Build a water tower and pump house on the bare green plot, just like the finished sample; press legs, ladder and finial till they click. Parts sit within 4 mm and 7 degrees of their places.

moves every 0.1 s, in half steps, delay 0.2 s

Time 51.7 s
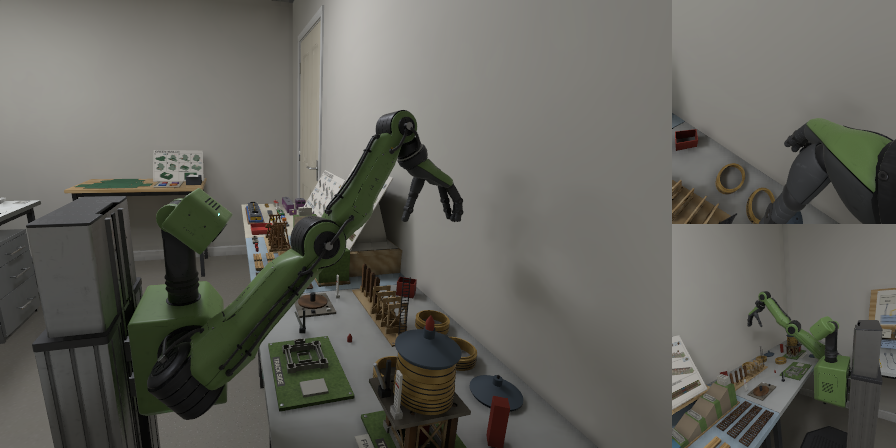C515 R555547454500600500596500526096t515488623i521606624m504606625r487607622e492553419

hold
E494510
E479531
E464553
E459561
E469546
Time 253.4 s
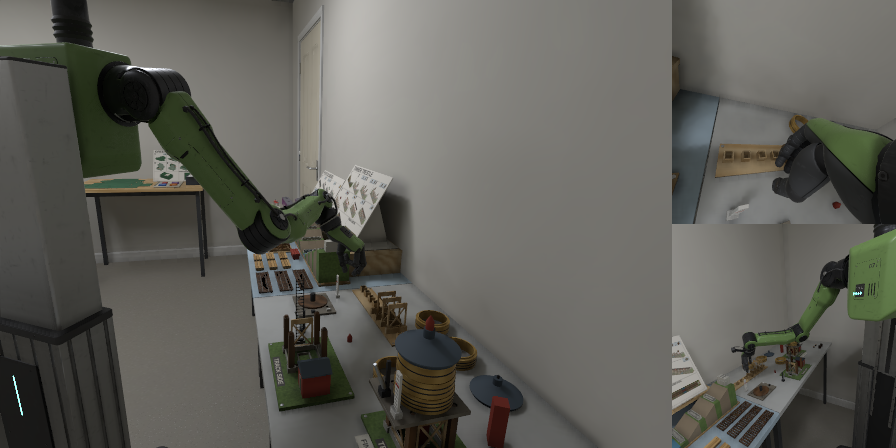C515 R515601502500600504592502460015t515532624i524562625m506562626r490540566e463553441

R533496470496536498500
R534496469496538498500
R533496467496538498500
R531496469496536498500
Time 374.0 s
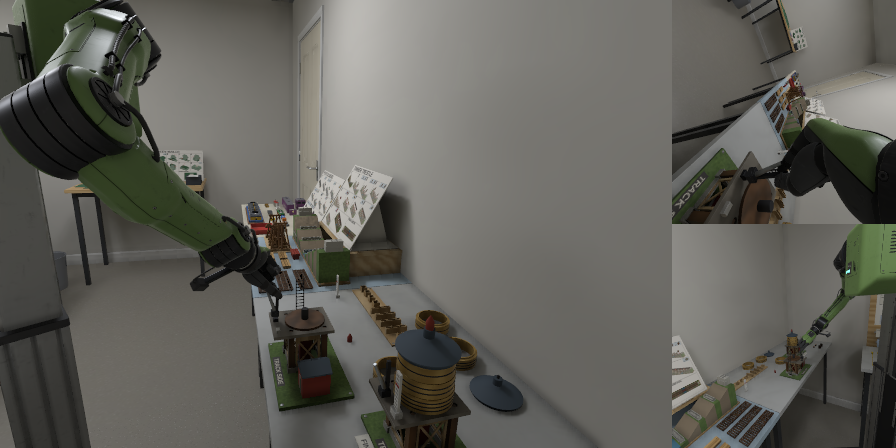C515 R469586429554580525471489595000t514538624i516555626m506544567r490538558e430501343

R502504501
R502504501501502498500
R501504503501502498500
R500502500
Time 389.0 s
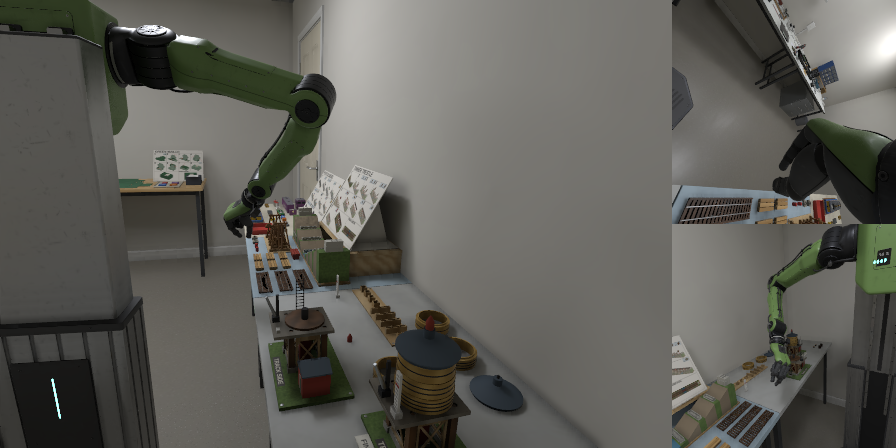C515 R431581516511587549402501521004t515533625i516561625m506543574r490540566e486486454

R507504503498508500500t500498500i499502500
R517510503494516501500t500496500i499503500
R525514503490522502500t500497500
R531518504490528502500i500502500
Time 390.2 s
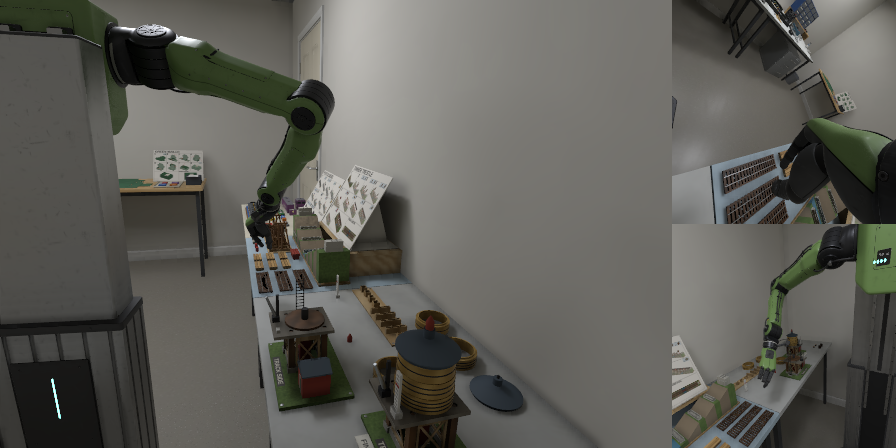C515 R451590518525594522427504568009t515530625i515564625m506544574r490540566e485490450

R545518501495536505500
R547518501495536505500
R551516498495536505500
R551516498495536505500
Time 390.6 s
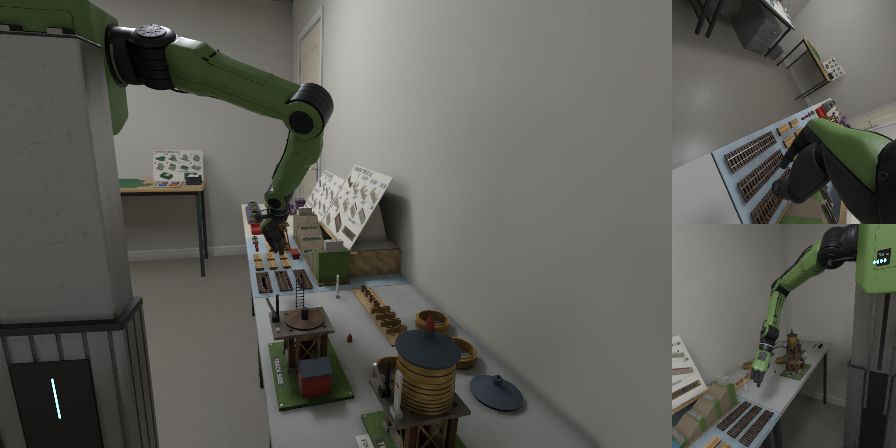C515 R459594517526596511445505583009t515530625i515564625m506544574r490540566e484492449

R551516498497536507500
R551516498499536506500
R551516498499536506500
R552516496501538506500
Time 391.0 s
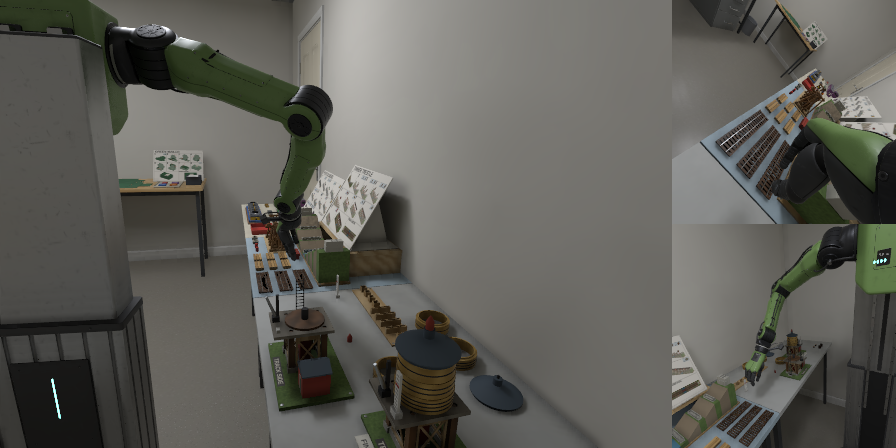C515 R470597517523597501469506595009t515530625i515564625m506544574r490540566e484493448

R554516495501536506500
R555514497503536505500
R555514499504536507500
R555514499506536507500
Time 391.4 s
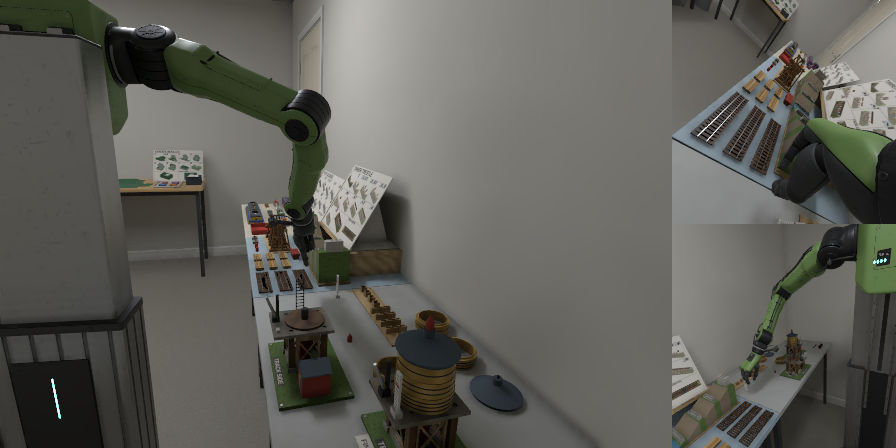C515 R481601516518598496495505600009t515530625i515564625m506544574r490540566e483496447

R555514501507536507500
R553512501507536505500
R551512500507532505500
R545512499507528505500
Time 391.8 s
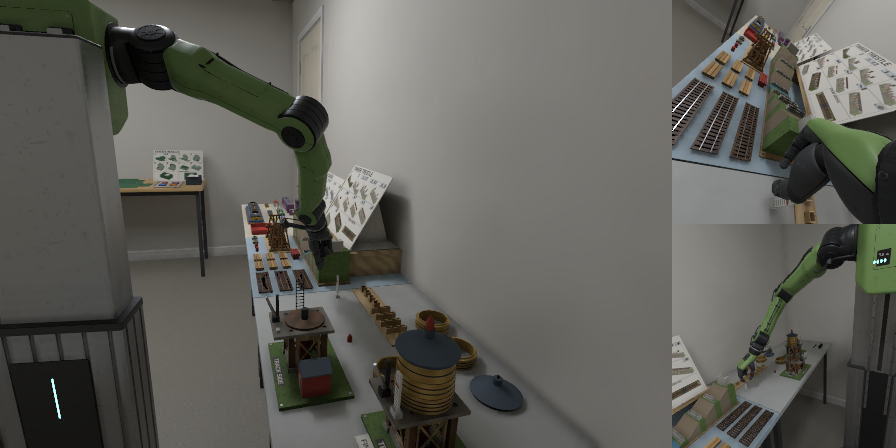C515 R493603515511599497521501598009t515530625i515564625m506544574r490540566e481500446

R533510500507522503500
R522506500504516501500
R512504500
hold
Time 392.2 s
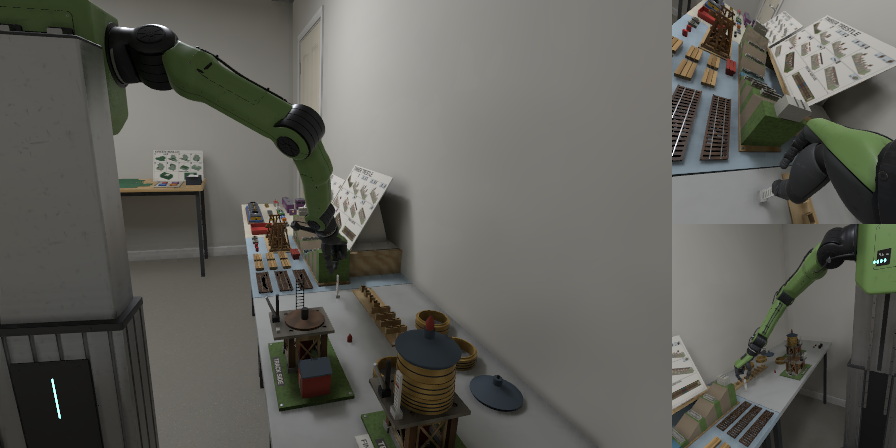C515 R501606515508600499540498592009t515530625i515564625m506544574r490540566e479503446

R500500500500500500500
hold
hold
R500480502498500500500
R500460502494500501500
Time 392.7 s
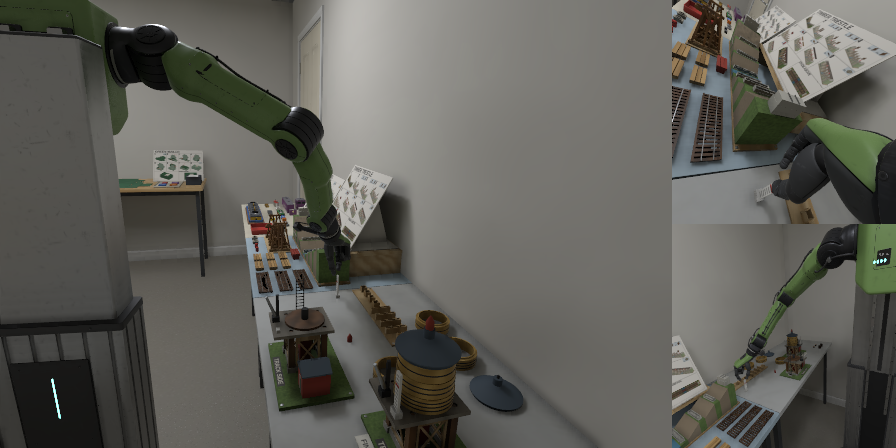C515 R503606515507600500542497591009t515530625i515564625m506544574r490540566e479503446

R500452502490498500500
R498456502488496500500
R498462502487496498500
R498470502487498497500
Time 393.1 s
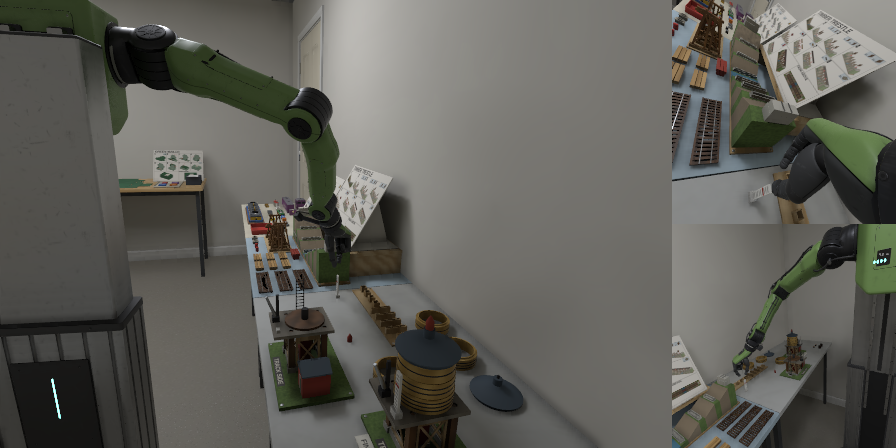C515 R503596516507599493540504592009t515530625i515564625m506544574r490540566e485489453

R498478500489498494500
R496484501490500492500
R496488501494502489500
R498490500497502486500
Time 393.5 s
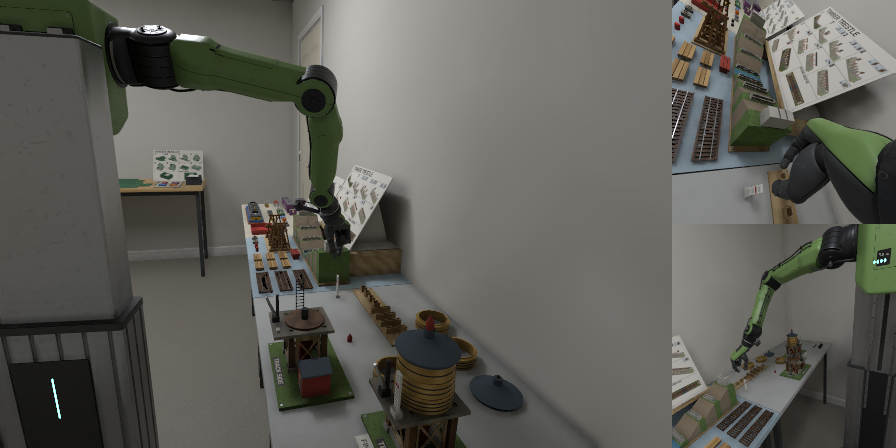C515 R502592516511598485540509591009t515530625i515564625m506544574r490540566e488479464

R498490498499504486500
R496488499499504484500
R496484499500504482500
R496482501500504480500
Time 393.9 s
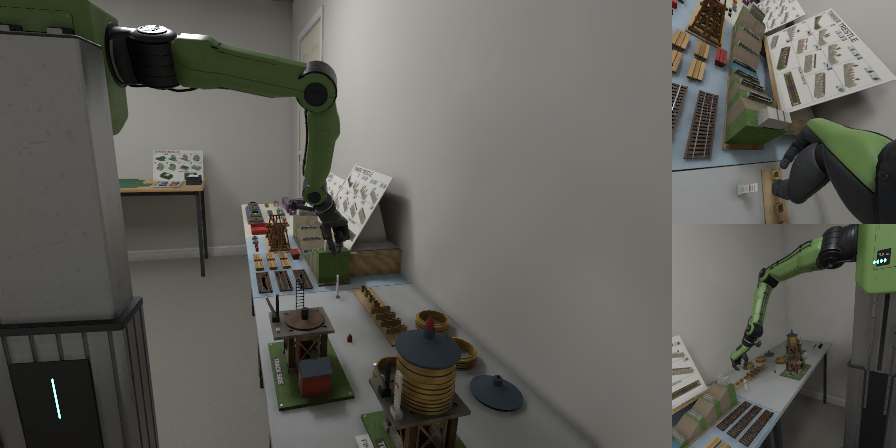C515 R502590515521596484543506590009t515530625i515564625m506544574r490540566e488477467

R498482500500504482500
R498484498499504486500
R498490498
hold
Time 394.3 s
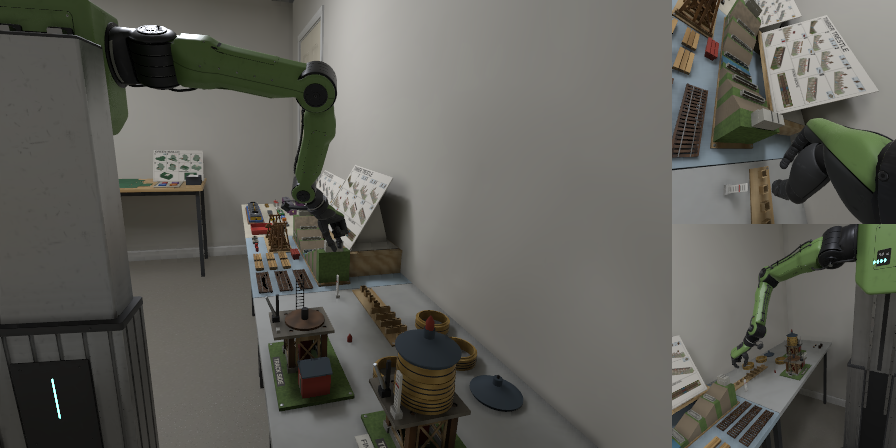C515 R502586515534593483546500589009t515530625i515564625m506544574r490540566e488477467

hold
hold
R502502498505506503500
R501504496509514506500
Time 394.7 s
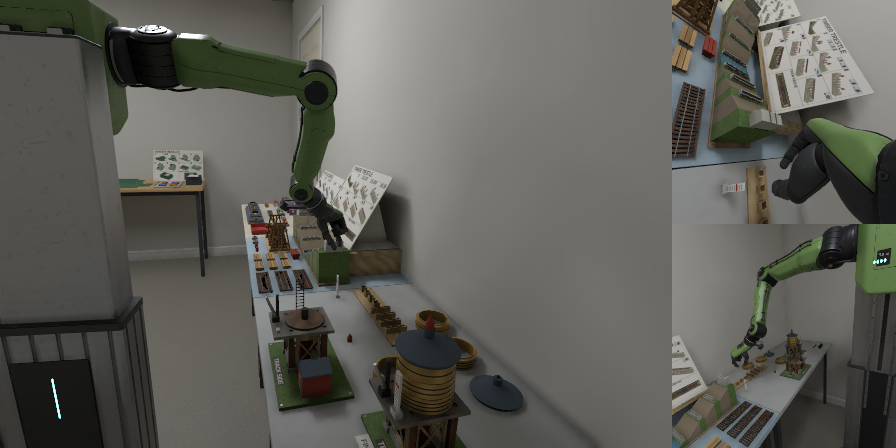C515 R502586515533593483546500589009t515530625i515564625m506544574r490540566e488476468

R502508491514522509500
R504512491517526511500
R504514491519528513500
R504516489519530513500
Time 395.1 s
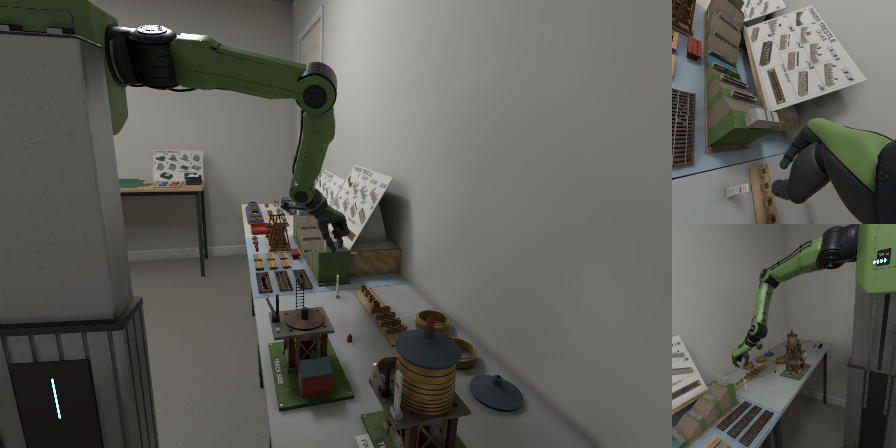C515 R502588514526596487558495581009t515530625i515564625m506544574r490540566e487480463

R502520491521532512500
R503524493521532512500
R503526495519532513500
R503528495519532513500
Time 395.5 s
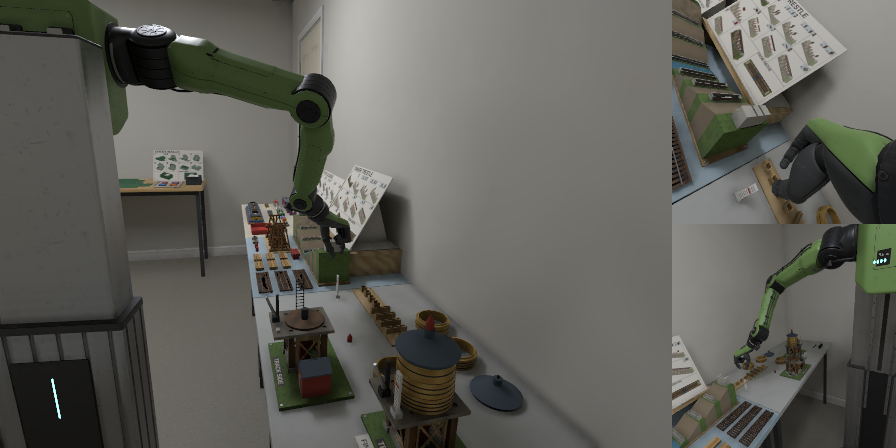C515 R503593512513599498578491562009t515530625i515564625m506544574r490540566e486488453

R504532497518532511500
R504536499518534511500
R504536501516532509500
R504534501514528507500
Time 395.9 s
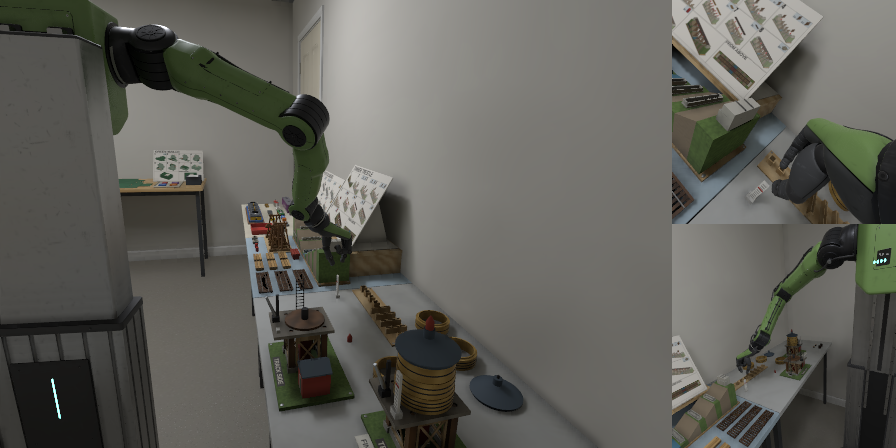C515 R503600512505599509591491540009t515530625i515564625m506544574r490540566e480501446

R503526504509522506500
R500518502507516505500
R500508502
hold
